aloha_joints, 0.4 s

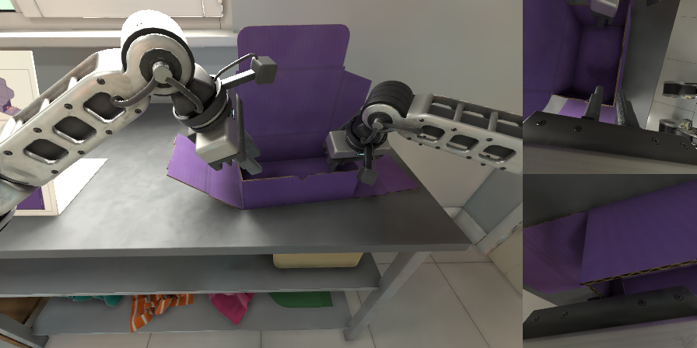R joints 76 57 -76 108 -116 79 -128, 514 -259 19, 42 -1 -91, 3 100 0, 3. L joints 76 18 -59 106 -108 89 -18, 435 -49 125, 26 -46 -85, -95 6 -32, 24. Torso joints 221. Base. Head -9 40. Camera 123 -13 354, 76 -12 -64, -16 -99 0
[1.322, 0.309, -1.027, 1.856, -1.886, 1.554, -0.315, 0.22, 1.328, 0.998, -1.322, 1.878, -2.021, 1.372, -2.233, 0.02, 0.221, 0.000, 0.000, 0.000, -0.158, 0.696]

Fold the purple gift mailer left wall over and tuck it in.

[1.301, 0.514, -1.108, 1.983, -2.312, 1.300, -0.590, 0.05, 1.317, 0.998, -1.330, 1.874, -2.027, 1.363, -2.226, 0.00, 0.220, 0.000, 0.000, 0.000, -0.159, 0.696]
